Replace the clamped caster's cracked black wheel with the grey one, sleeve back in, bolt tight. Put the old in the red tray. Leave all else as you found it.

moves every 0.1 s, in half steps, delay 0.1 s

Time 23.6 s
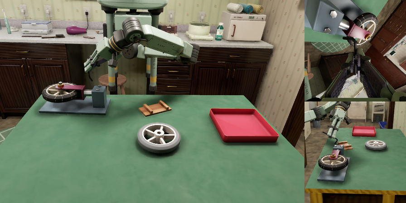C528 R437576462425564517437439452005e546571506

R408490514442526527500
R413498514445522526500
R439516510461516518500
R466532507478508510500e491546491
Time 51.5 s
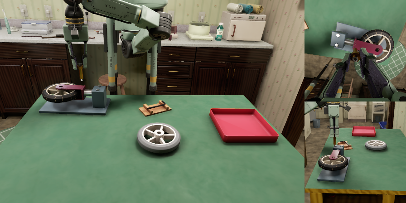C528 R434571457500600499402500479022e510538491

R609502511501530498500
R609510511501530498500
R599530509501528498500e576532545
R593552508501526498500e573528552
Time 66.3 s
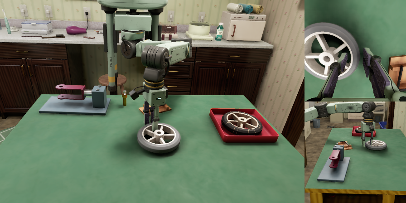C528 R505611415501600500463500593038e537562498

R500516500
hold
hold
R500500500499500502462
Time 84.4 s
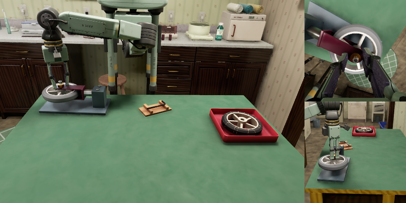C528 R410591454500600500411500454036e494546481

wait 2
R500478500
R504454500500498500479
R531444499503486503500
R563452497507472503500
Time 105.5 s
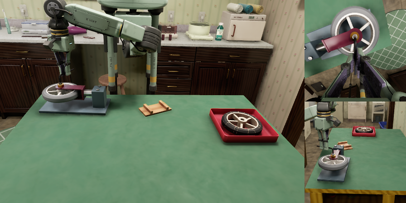C528 R413583465500600501405500530006e498549481

R497502501498492499500
hold
R500500500500500504500
R502502501504502519500
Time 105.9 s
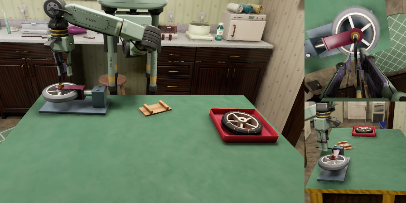C528 R413583465499600500404499527020e498549481

R504502500509502539500
R508502497511502553500
R508500497513502558500
R507500499514502561500
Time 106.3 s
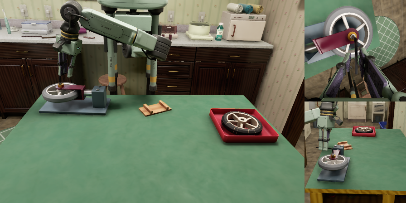C528 R414583465466594507410465527020e514564482

R507500499514502561500
R508500497512502562500e554638526
R506498496510502557500
R505498498506502536500
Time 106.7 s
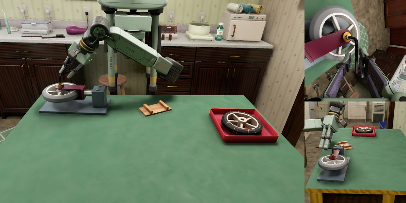C528 R415583464433573515431432524020e524584486

R502498501
hold
hold
R500502500502500501500
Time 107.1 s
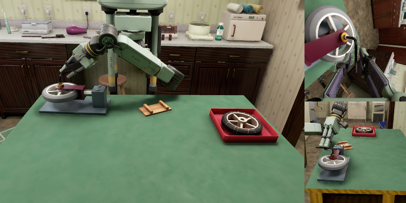C528 R416583464426565517439424523020e527595489

hold
hold
Re511476505
Re530444516
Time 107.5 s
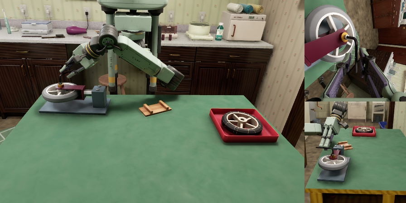C528 R416583464426564517439424523020e527595489

R500500500e537424521
hold
hold
R501500498500500500500e532402532
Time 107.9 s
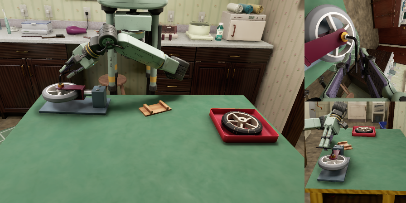C528 R416583464426565517439424523020e532584492

Re533372539
Re522388538
Re506442520
hold
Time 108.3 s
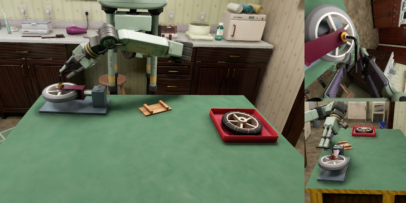C528 R416583464426565517439424523020e537563499

hold
hold
hold
R503500499502500521500
R505498498505502537500
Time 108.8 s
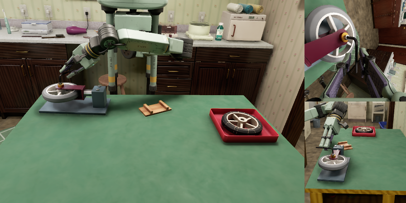C528 R416583464425564517440424523020e539565499

R507500499506502531500
hold
hold
hold
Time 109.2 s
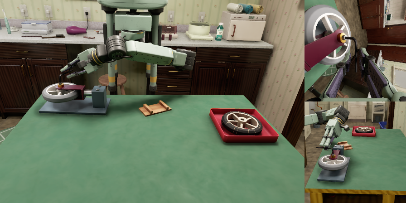C528 R416583464415550519454414521020e541576500

R501500498
hold
hold
hold
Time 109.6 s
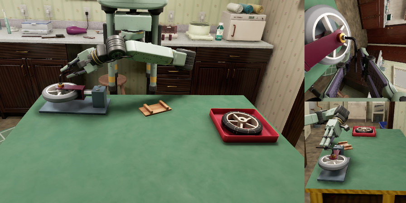C528 R416583464416550519454414521020e541576500

R493504501501498503500
R488506503501496503480
R489506504
hold
R500500500
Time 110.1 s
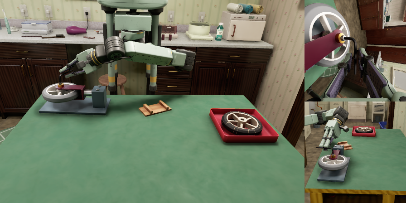C528 R415584465415549518455413520012e541576500

hold
hold
hold
hold
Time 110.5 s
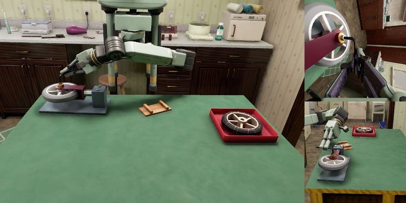C528 R415584465415549518455413520005e541576500

R499496497508500497500
R497490497514500493500
R497484497511500494500
R501478498505498498500
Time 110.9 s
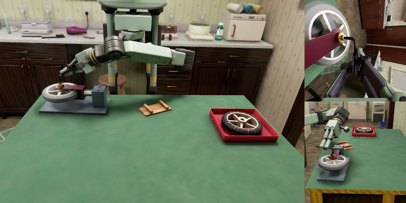C528 R414583464416550521452413515005e540574499

R513468499509496495500
R530462496518492488500
R554474491535484481500
R576494488547476473500
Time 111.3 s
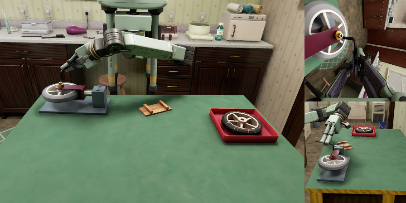C528 R417577464418552523448415506005e540569499

R586506488552472466500
R586508488551470464500
R586508488551468464500
R589508487549466463500
